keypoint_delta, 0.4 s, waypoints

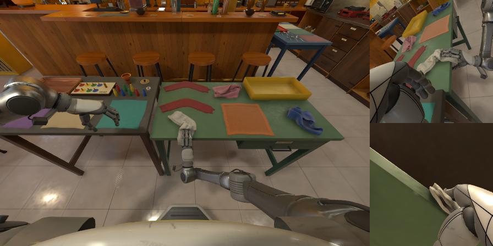R 2 664 437, -1 -1 100, 0 -100 -1, 104, tips 8 -19 129, 25 126 128, 7 122 130, -12 123 126. L -341 416 331, 0 100 0, -87 0 -50, 69, tips 12 -8 134, 25 -94 135, 7 -93 135, -11 -94 131. Base. Head 0 50. Camera 1415, 0 77 64, 100 0 0

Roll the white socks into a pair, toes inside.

R500500501502502499501502500t498482488i500515485m500518485r500515488 L500499500497501497505501502t500500500i500500500m500500500r500500500 B500500500
